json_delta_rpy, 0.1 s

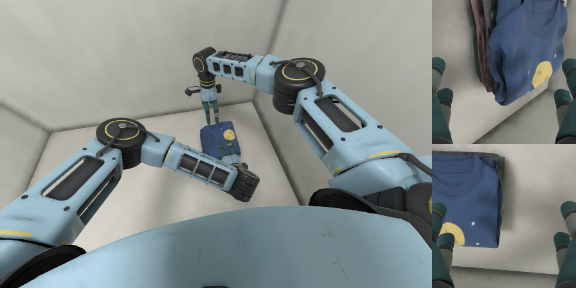R 578 -75 981, -8 -1 -100, 100 3 -9, 112, tips 19 -65 131, 19 64 132, -19 65 131, -19 -65 132. L 347 -102 938, 67 0 -74, 74 1 67, 112, tips 19 65 131, 19 -66 131, -19 -66 131, -19 65 131. Base. Camera 120 -14 1480, 49 -10 -87, -19 -98 0

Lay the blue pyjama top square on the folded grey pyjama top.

{"right": {"position": {"x": -1.8, "y": 1.8, "z": 5.2}}, "left": {"position": {"x": -1.7, "y": 8.3, "z": 5.3}, "rotation": {"roll": -0.2, "pitch": 2.4, "yaw": -0.4}}}
